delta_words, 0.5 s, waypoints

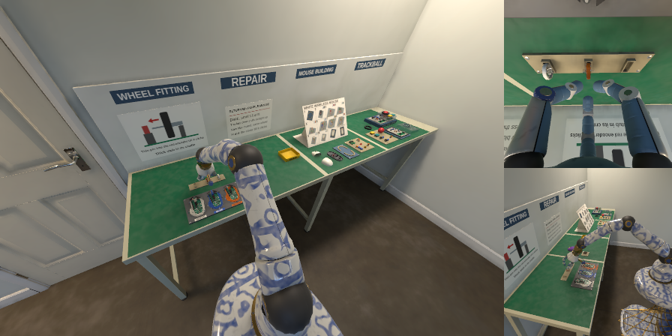R -263 653 695, -23 87 45, -97 -26 0, 19, tips 0 -18 146, 15 9 147, -16 9 146. Base. Camera 1563, 0 66 76, 100 0 0

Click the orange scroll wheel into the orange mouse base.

R left 2 down 19 near 1 open 1t500500500i500500500m500500500
